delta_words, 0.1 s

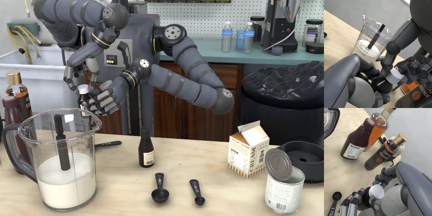R -230 319 868, -1 100 2, -99 0 -15, 22, tips 16 30 123, 24 67 124, 6 68 124, -10 40 60, -21 40 54. L -228 363 867, -90 35 -26, -27 0 96, 28, tips 17 -20 125, 21 -63 126, 5 -62 125, -12 -62 121, -28 -57 110. Camera 498, -1 41 91, 100 2 0

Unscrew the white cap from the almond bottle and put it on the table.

R left 1 near 1 tipaway 0 close 15t504537482i497481494m500482493r500501498l500500499 L right 1 tipaway 0 close 15t501454481i499526489m500514494r500505499l500499500
